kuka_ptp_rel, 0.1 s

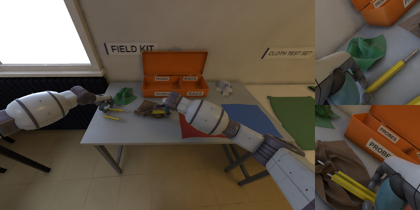R joints 69 33 -63 104 24 -77 58, 739 -60 825, 0 0 -100, 100 4 0, 12, tips 24 34 134, 26 79 136, 8 55 81. L joints 81 61 -76 93 62 -41 20, 773 363 825, 0 0 -100, -95 31 0, 2, tips 24 -41 133, 27 -71 135, 9 -56 79. Torso joints 482. Base. Head 0 45. Camera 196 0 1448, 71 0 -71, 0 -100 0

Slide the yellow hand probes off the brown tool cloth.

R: GRIP(0.0)
L: PTP_REL {A1 -0.13, A2 0.16, A3 0.07, A4 -0.01, A5 -0.14, A6 0.04, A7 0.29}
L: GRIP(0.5)
